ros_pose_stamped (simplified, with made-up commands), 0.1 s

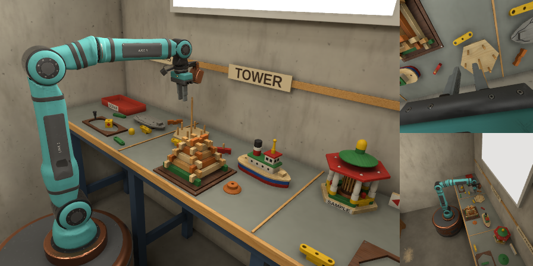R 594 133 238, 6 -2 -100, -29 96 -4, 26. Base. Camera 155 -1129 636, 36 85 -40, 93 -38 4
pose: {position: {x: 0.5944, y: 0.1330, z: 0.2384}, orientation: {x: -0.149, y: 0.988, z: -0.014, w: 0.028}}
gripper: {position: 0.0262}
base: {forward: 0.0000, left: 0.0000, turn_left: 0.000}

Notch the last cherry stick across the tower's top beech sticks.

pose: {position: {x: 0.6020, y: 0.1994, z: 0.2341}, orientation: {x: -0.109, y: 0.993, z: -0.012, w: 0.049}}
